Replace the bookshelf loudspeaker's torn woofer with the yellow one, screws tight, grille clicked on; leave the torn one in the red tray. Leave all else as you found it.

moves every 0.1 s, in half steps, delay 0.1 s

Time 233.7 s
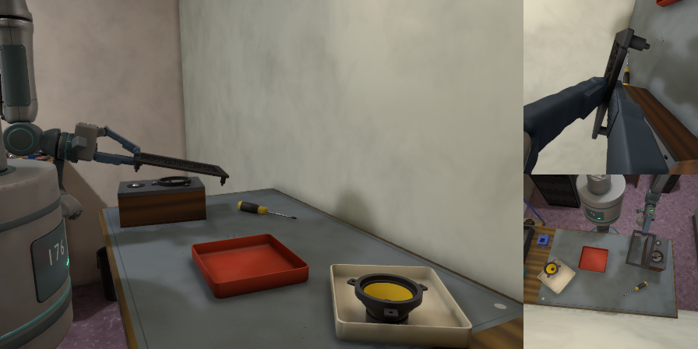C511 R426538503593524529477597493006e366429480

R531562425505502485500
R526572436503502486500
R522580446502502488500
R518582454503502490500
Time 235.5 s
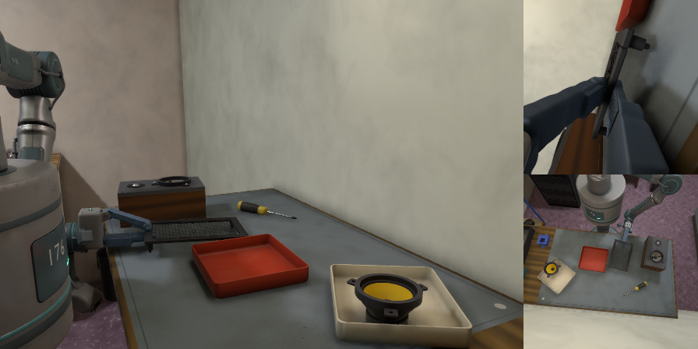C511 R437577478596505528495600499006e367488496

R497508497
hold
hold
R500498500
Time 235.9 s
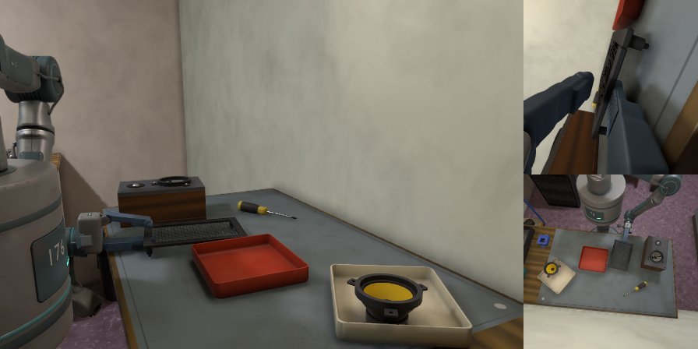C511 R436579478596505528495600499024e367490496

hold
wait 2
R499498496
R497500497
R497502497
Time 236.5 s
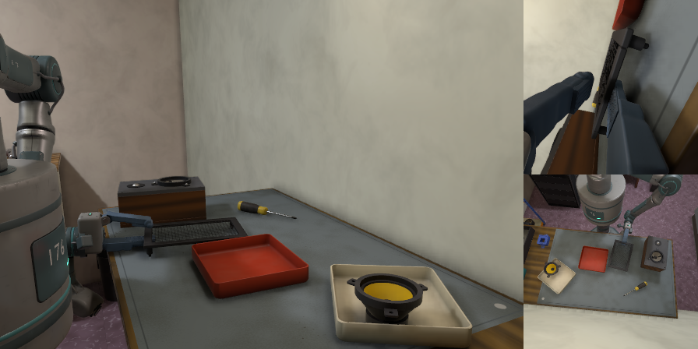C511 R437579478596505528495600499024e367490496

R497504499
R499506498
R499498498
hold
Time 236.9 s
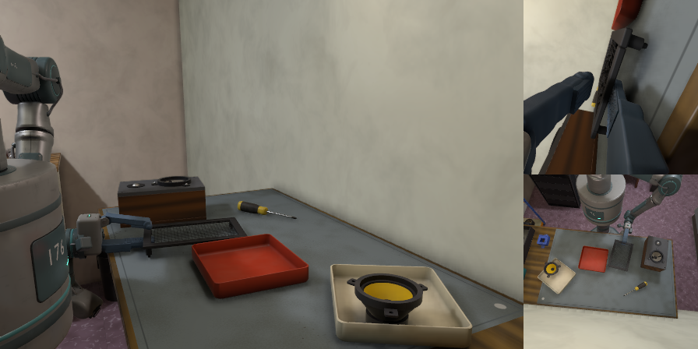C511 R436580478596505528495600499024e366491496

hold
hold
hold
hold
R497496497
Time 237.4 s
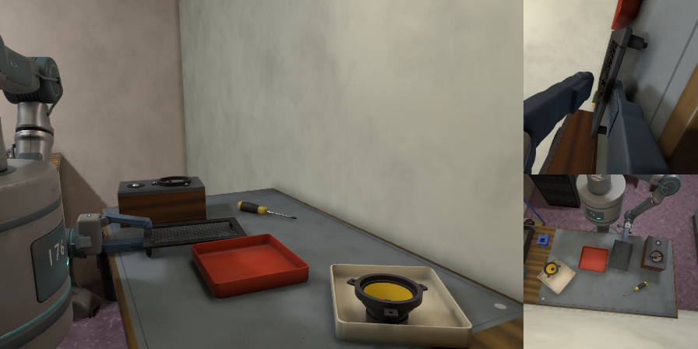C511 R436580478596506528495600499024e366491496

hold
R492496497
R485496495
R477494492
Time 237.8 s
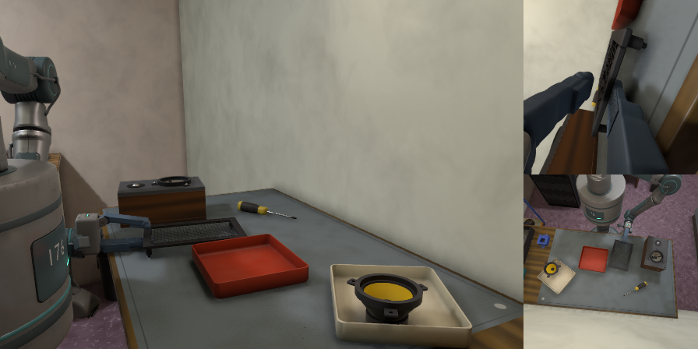C511 R435580478596506528495600499024e365491496

R472494490
R472496490
R475496491
hold
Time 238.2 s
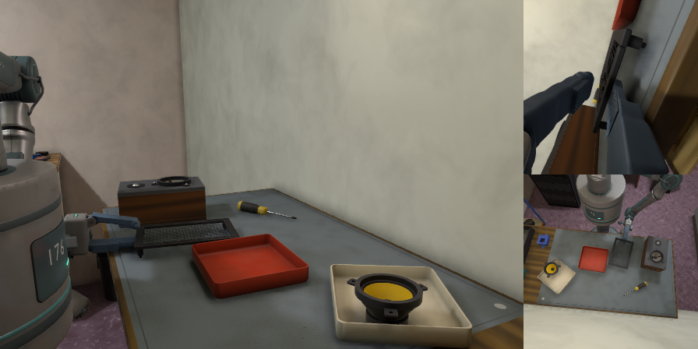C511 R429579476596505529495600499024e356490494

R497498497
R501498497
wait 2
R499498498
R497500499
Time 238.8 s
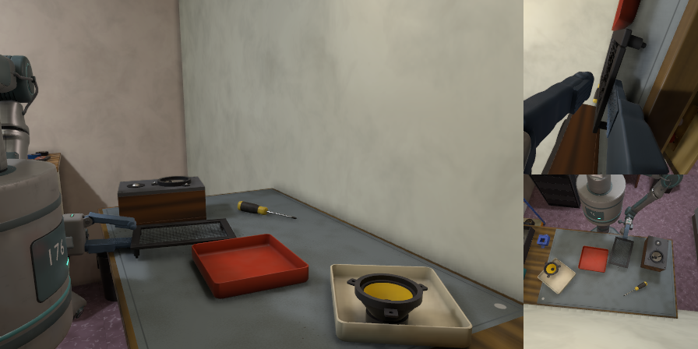C511 R428579475596505528495600499024e353490493

R495500498
R490500496
R482498492
R475498491
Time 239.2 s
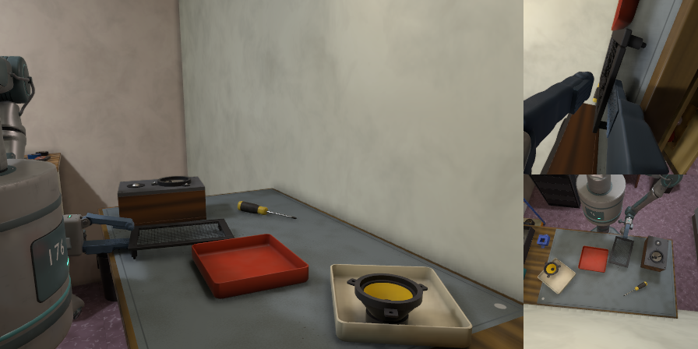C511 R427580475596505528495600499024e351490492

R473498491
R476498493
R487496494
R497498497
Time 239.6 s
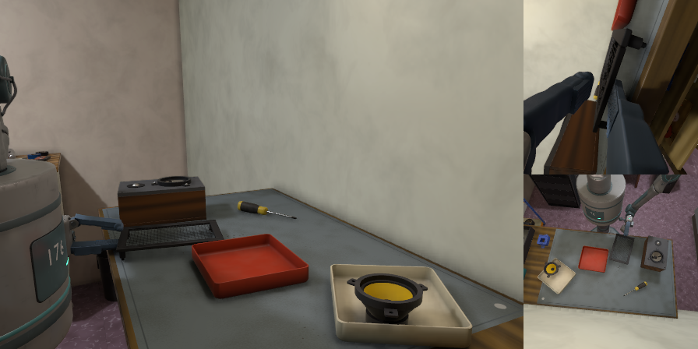C511 R421580473596505529495600499024e343490489

hold
hold
R506498500499500503500
R512498502498500505500
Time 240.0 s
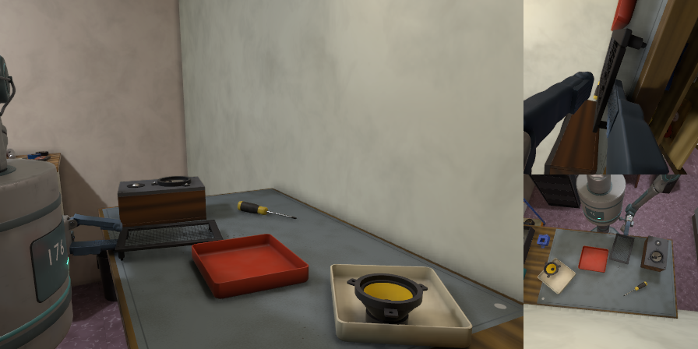C511 R421580473596505528495600499024e342490488

R517498506497500510500
R520498507496500512500
R522498506496502512500
R521498505496500512500
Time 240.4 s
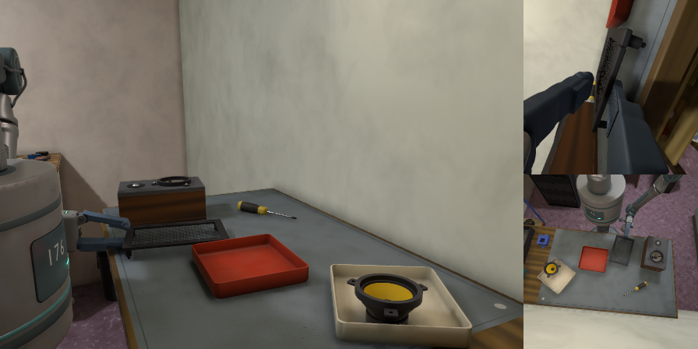C511 R425580475595514528487599496024e348486491

R520498507498500512500
R520500507498500512500
R517500506496500512500
R514500503497500510500
